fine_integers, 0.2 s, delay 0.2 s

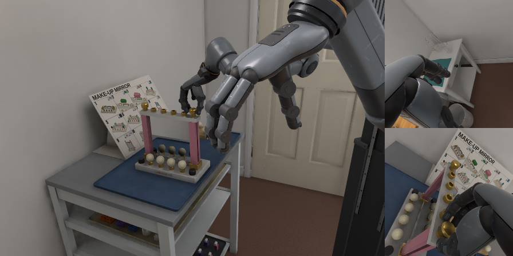R 383 -356 1034, -1 -1 -100, 57 -82 0, 28, tips 17 25 123, 26 69 124, 6 69 124, -14 43 56. L 453 205 1198, 0 0 -100, -100 0 0, 96, tips 17 13 122, 29 -106 123, 6 -107 125, -18 -107 121. Camera 627 521 1346, -24 -89 -38, -96 28 -4
38334,-35611,103441,29980,9284,-171,2758,1697,2494,12305,2550,6861,12407,560,6944,12443,-1353,4254,5630,45309,20520,119800,22207,-22201,10,9600,1692,1267,12195,2906,-10601,12348,560,-10693,12458,-1799,-10701,12100

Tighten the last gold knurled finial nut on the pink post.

38205,-35583,103384,22934,21477,-72,2961,1770,2437,12308,2590,7205,12530,560,6896,12440,-1339,4228,5649,45282,20295,119846,22225,-22207,-6,9600,1692,1267,12195,2906,-10601,12348,560,-10693,12458,-1799,-10701,12100
